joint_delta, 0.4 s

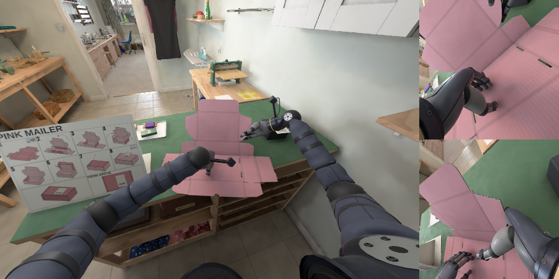R joints 34 46 -14 81 85 -73 58, 605 -295 110, 0 92 -38, 80 -23 -55, 85, tips 14 -4 124, 22 97 125, 4 97 125, -13 97 122, -28 97 106. L joints 53 5 -70 94 24 -82 52, 507 -115 18, 0 -1 -100, -92 40 -1, 39, tips 14 -20 124, 21 -74 126, 4 -74 125, -13 -75 122, -27 -77 109. Torso joints 679. Base. Head -14 42. Camera 127 -20 548, 72 -18 -67, -24 -97 0

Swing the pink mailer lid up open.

R426510552557544540331501i499500500m500500500r500500500l500501500 L488503488488489515503506t505504501i500499500m500498500r500500500l500500500 T499 B500500500 E500500
